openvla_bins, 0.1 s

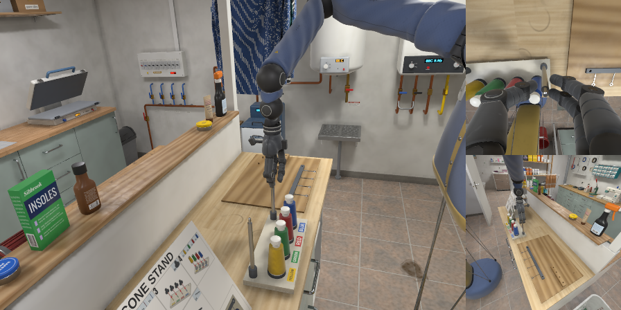R 148 86 1156, 8 91 40, 42 -39 82, 21, tips 0 -23 176, 15 21 178, -15 21 178. Base. Camera 1600, -7 -92 -39

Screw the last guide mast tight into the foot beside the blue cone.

128 128 128 125 95 114 35 128 128 128 128 128 128 128 128 128 128 128 128
